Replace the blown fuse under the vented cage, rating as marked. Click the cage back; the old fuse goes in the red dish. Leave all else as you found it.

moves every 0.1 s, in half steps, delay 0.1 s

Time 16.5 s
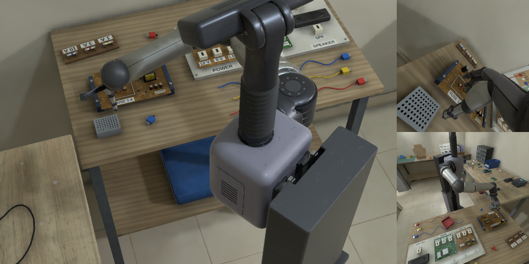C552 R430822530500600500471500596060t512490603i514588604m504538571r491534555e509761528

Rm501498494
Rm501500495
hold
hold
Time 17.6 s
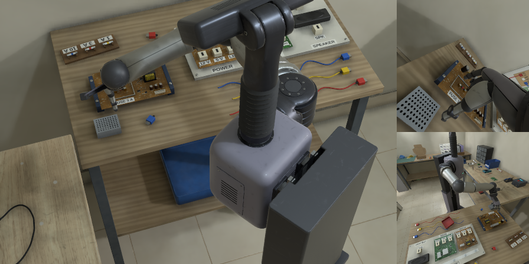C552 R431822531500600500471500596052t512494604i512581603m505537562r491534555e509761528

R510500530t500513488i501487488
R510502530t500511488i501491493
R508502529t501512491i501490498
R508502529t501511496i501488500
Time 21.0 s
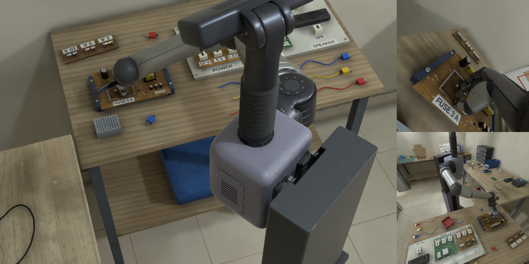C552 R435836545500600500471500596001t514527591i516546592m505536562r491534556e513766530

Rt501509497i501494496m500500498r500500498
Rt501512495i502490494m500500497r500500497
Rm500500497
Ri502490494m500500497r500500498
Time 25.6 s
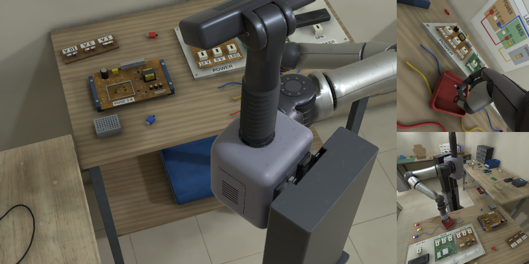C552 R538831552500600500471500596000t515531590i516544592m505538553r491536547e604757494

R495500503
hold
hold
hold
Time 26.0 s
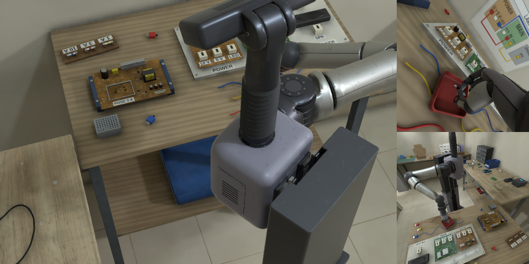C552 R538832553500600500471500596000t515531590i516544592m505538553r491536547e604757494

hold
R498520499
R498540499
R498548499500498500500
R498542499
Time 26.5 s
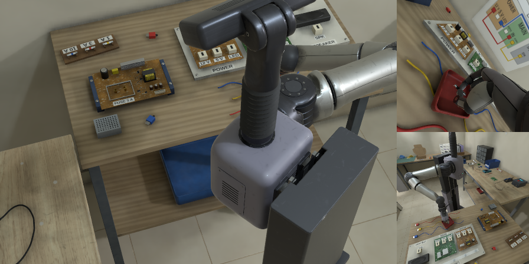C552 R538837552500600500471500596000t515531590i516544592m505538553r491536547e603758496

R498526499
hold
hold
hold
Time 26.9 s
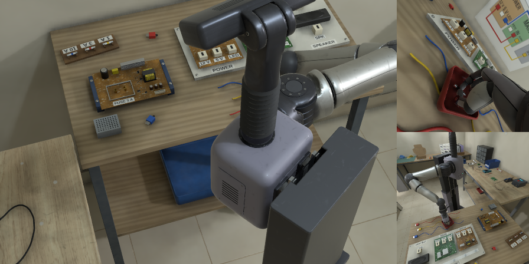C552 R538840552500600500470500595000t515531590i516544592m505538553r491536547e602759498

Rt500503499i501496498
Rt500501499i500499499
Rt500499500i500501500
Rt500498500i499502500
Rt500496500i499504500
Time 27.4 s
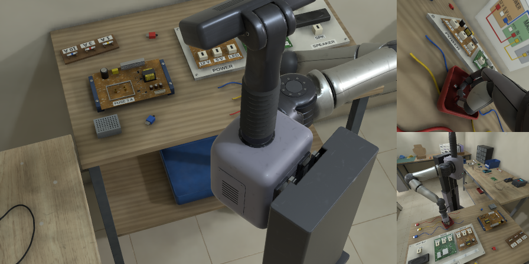C552 R538840552500600500470500595000t515530590i516545592m505538553r491536547e602759498

Rt500495500i499507500m500500502r500499502
Rt500498500m500500505r500499504
Rm500498506r500499504
R498494499m500499506r500499505
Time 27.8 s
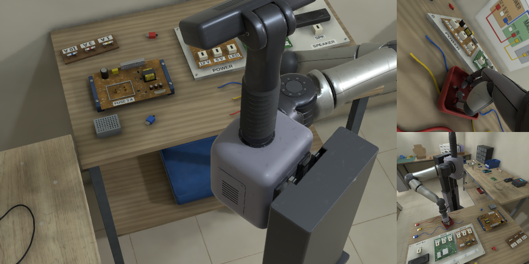C552 R538840552500600500470500595005t515526590i515551592m505537556r491535549e602759498

R498472499m500500505r500499504
R498444501500502500500r500499504
R499418502500504500500m500500502
R501406512500506500500m500500501
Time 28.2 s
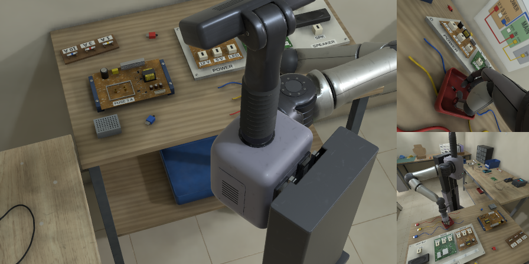C552 R538835553500600500471500596005t515527590i515552592m505537562r491534554e604757495

R505418540500512500500
R510440574500520500500
R513466604500528500500
R515484616500530500500
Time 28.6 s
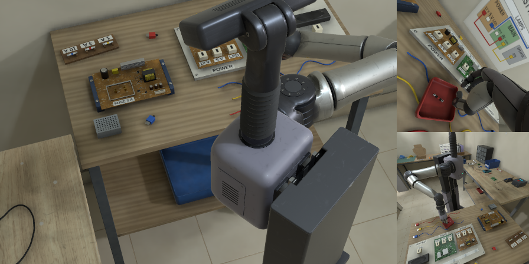C552 R539822560500600500479500598005t515527590i515552592m505536562r491534555e603756497

R512494605500528500500
R507496581502524499500
R505496548
R502498522
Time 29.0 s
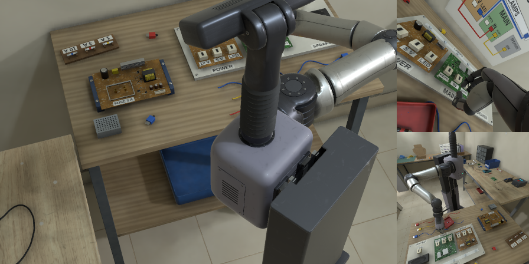C552 R541821577500600500494500600005t515527590i515552592m505536562r491534555e598757506

hold
hold
hold
hold
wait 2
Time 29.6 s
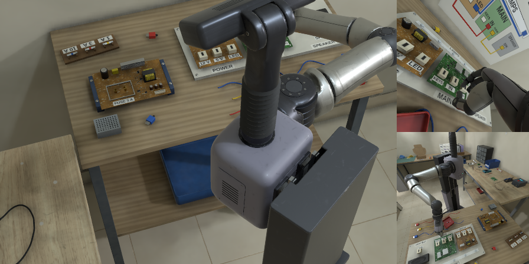C552 R541821579500600500496500600005t515527590i515552592m505536562r491534555e597758506

hold
R499500498
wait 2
R499498498 B500500503
B501499511
B501498522
B501497534
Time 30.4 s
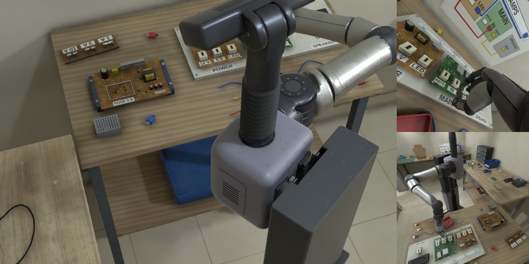C552 R537821579500600500492500600005t515527590i515552592m505536562r491534555e595757509

B502496545
B503496554
B503495563
B503495570
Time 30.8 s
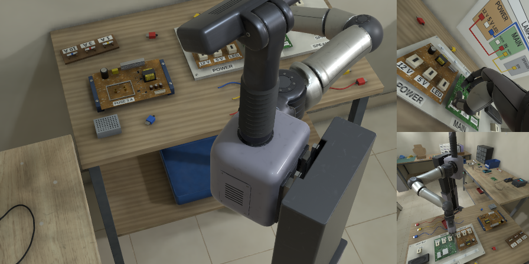C552 R513821581500600500477500597005t515527590i515552592m505536562r491534555e581757520

B503494574
B504494577
B504494578
B504494577
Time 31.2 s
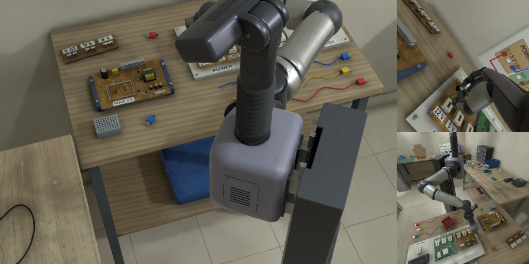C552 R478821576500600500455500589005t515527590i515552592m505536562r491534555e558757533

B503494575
B503494571
B503495564
B503496555
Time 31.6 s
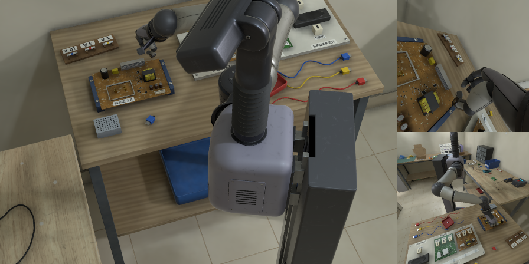C552 R447821565500600500437500578005t515527590i515552592m505536562r491534555e535757539

B502496546
B501497536
B501498525
B501499513
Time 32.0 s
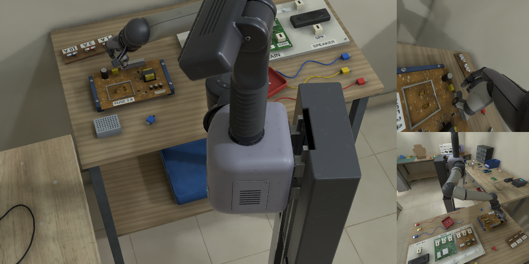C552 R431821556500600500429500570005t515527590i515552592m505536562r491534555e522757541

hold
hold
R499498502500502500500 B500500500
R481500524500510500500
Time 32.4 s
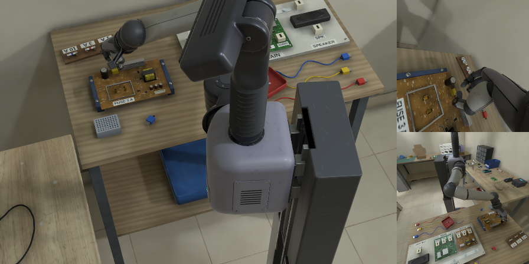C552 R431821556500600500429500570005t515527590i515552592m505536562r491534555e521757541

R460500552500518500500
R439502581500528500500
R426504601500536500500
R418504611502540499500
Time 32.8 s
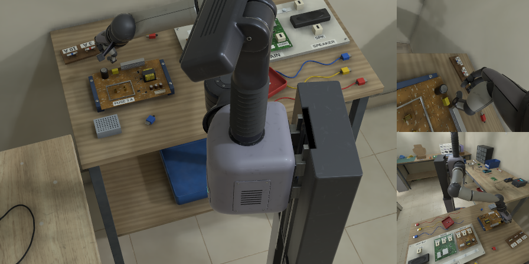C552 R422822567500600499439500579005t515527590i515552592m505536562r491534555e510758542

R416504612502540499500
R425518599502536499500
R441536580502530501500
R464552551
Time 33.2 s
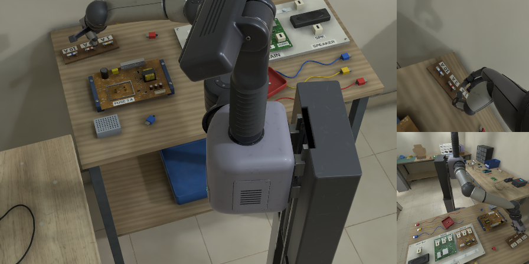C552 R409825584501600499457501590005t515527590i515552592m505536562r491534555e489759540

R484556525502510501500
R496540507
hold
hold
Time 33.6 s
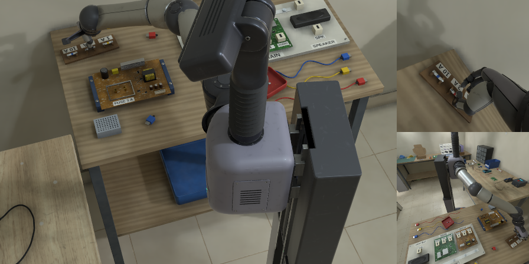C552 R407832588500600500461500592005t515527590i515552592m505536562r491534555e482762537

R501500498
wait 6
Rt500498500i500502499
hold
Ri500501500
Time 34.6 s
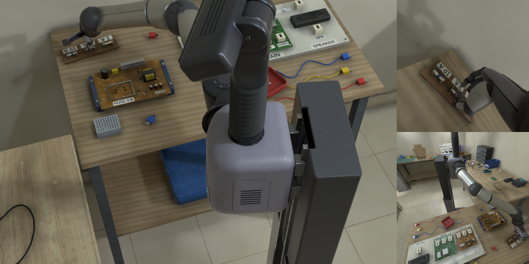C552 R407833588500600500461500592007t515526590i515554591m505537562r491534555e482762537

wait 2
R506508500
R511520503
R511526503
R506526500
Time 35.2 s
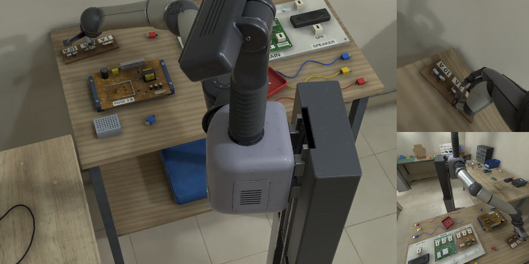C552 R408835588500600500461500592007t515525590i515554592m505537562r491534555e482763537

hold
R503508497
R501500498
hold
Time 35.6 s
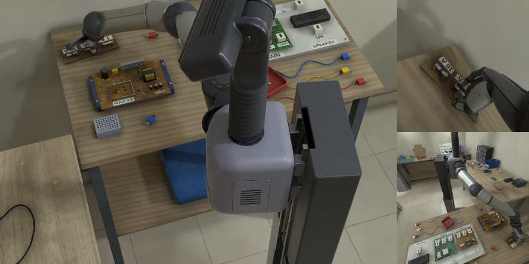C552 R409838589500600500461500592007t515525590i515554592m505537562r491534555e481763537

hold
Rt499505500i500495500
hold
Ri501495500
Ri501495500
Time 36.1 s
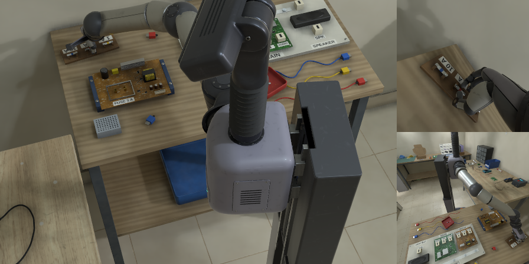C552 R409838589500600500461500592002t514529590i515550592m505537562r491534555e481763537

Rt501502500i501495500
Rt500502500i500495499
Rt500503500i500496499
Rt500500499i500498499
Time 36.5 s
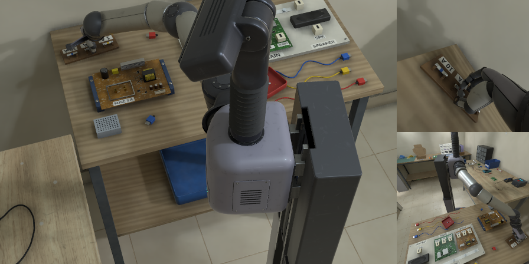C552 R409838589500600500461500592000t514531591i516545592m505537562r491534555e481763537

Rt501503498i501496498m500500498r500500498
Rt501504497i501495497m500500497
R501488498t501505497i501495497r500500497
R501472498m500500497
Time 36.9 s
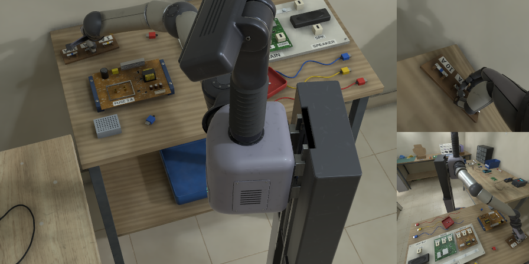C552 R409838589500600500461500592000t515530590i516545592m505537560r491534554e481763537

R503444495m500500497r500500498
R507418488501500498500r500500498
R520416466501502498500m500500497r500500498
R540436433503504495500
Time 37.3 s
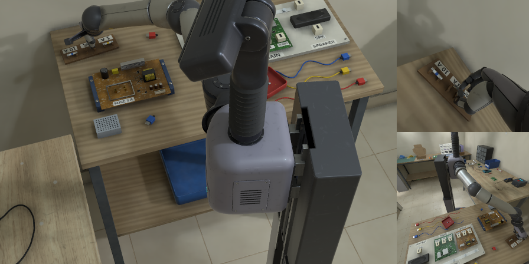C552 R409828588501600500461500592000t515531590i516545592m505537557r492534551e487760539

R556464406502506493500m500500498r500501498
R566484391504508491500m500500498r500501498
R568494384503508489500
R570498382503508489500
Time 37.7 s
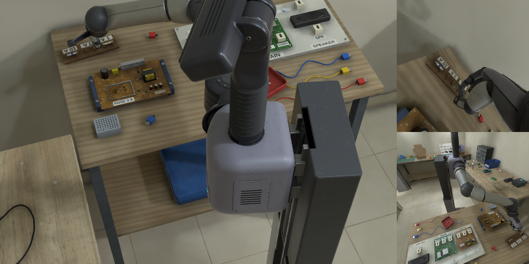C552 R418822573504600502464499593000t515531590i516545592m506537554r491535549e500759542

R570500382503508489500m500501499r500501498
R570500382503508489500
R563510394501508489500
R550530416502506491500
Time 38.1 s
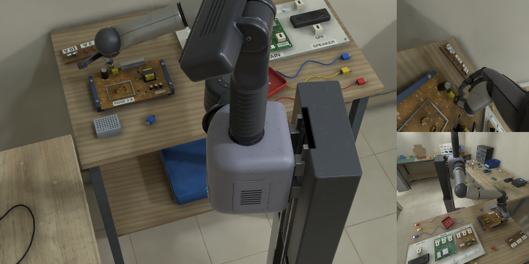C552 R430822554510599504468499595000t515531590i516545592m506538553r491536547e506759542

R535546445
R519554470
R507544488
hold
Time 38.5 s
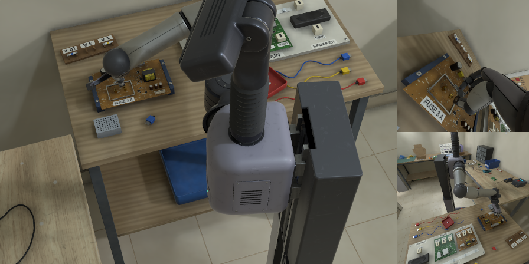C552 R436829545513599505470499595000t515531590i516545592m506538553r491536547e505760542

hold
R501502498
hold
hold
R499504496
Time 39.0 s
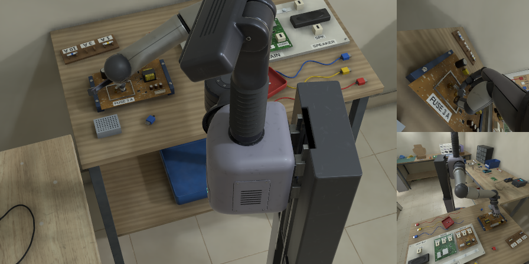C552 R436831545513599504470500595000t515531590i516545592m506538553r491536547e505760542

R497508497
R497510497
R497508497
R497504497
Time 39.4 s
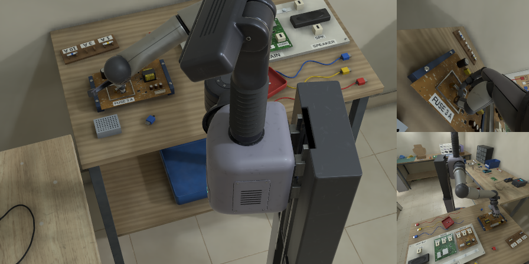C552 R435833545513599504470500596000t515531590i516545592m506538553r491536547e504760542

R495502495
R495502495
R495502495499500502500
R497502497496500509500
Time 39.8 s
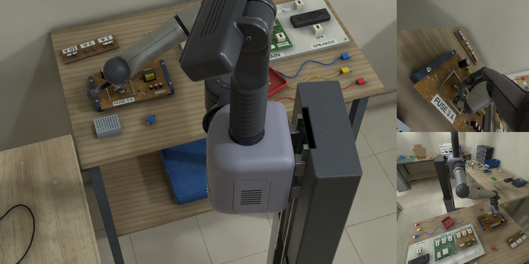C552 R435834545513599504470500596000t514531590i516545592m506538553r491536547e503760542

R499504498495500514500
R499506498494500518500e521496503
R501510498494500516500
R501510498495500514500
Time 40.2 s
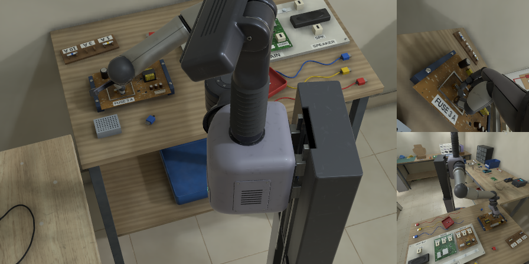C552 R435834545504600501471500596000t514531590i516545592m506538553r491536547e506759542

R501512498498500509500
R499514498
R499516498
R499508498
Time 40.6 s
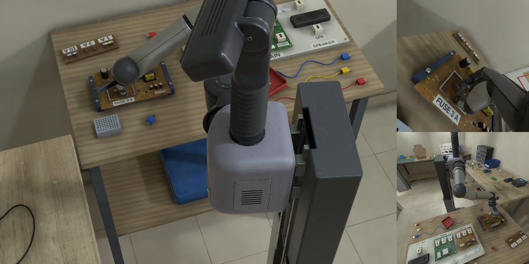C552 R435836545500600500471500596000t514531589i516545591m506538553r491536547e507759542

R501502498t500504499
R499498498
R499496498
hold
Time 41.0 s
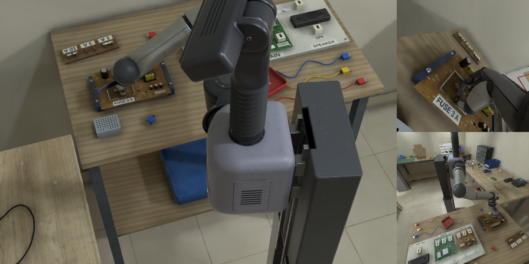C552 R435836545500600500471500596000t514531589i516545591m506538553r491536547e508759542

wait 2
Rt500502500i500497499
Rt500500499i500499500
Rt500498500i500502500
Rt500497500i500503500
Rt500496500i500504499
Rt500495501i499508500m500499502r500499502
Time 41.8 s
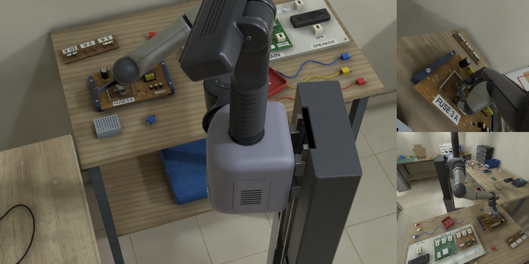C552 R435835545500600500471500596001t514529590i516547592m506538553r491536547e508759542

Rt500497501i499506500m500500505r500499504
Rm500500505r500500505
Rm500500505r500499505
Rm500500504r500499504
